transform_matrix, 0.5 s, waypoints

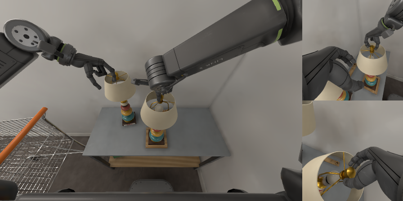R 446 -39 485, -1 0 -100, 95 -31 -1, 31, tips 12 17 105, 20 61 105, 5 61 105, -8 33 52, -18 33 46. L 429 167 575, -32 -36 -88, -75 67 -1, 47, tips 12 -9 105, 20 -69 105, 5 -69 105, -8 -34 55, -18 -32 50. Base. Head 0 48. Camera 132 2 806, 67 0 -74, 0 -100 0
right matrix: 0.310 0.951 -0.008 0.446 0.951 -0.310 -0.004 -0.039 -0.007 -0.006 -1.000 0.485; gripper: 0.031; thumb: 0.012 0.017 0.105; index: 0.020 0.061 0.105; middle: 0.005 0.061 0.105; ring: -0.008 0.033 0.052; little: -0.018 0.033 0.046
left matrix: -0.586 -0.746 -0.316 0.429 -0.652 0.666 -0.363 0.167 0.481 -0.007 -0.876 0.575; gripper: 0.047; thumb: 0.012 -0.009 0.105; index: 0.020 -0.069 0.105; middle: 0.005 -0.069 0.105; ring: -0.008 -0.034 0.055; little: -0.018 -0.032 0.050
base: 0.000 0.000 0.000
head: 0.001 0.836

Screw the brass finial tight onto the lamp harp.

right matrix: -0.702 0.712 -0.004 0.446 0.712 0.702 -0.006 -0.040 -0.001 -0.007 -1.000 0.485; middle: 0.005 0.062 0.105; ring: -0.008 0.033 0.054; little: -0.018 0.032 0.049
left matrix: -0.586 -0.746 -0.317 0.430 -0.652 0.666 -0.362 0.166 0.481 -0.005 -0.877 0.575; index: 0.020 -0.068 0.105; middle: 0.005 -0.068 0.105
base: 0.000 0.000 -0.001
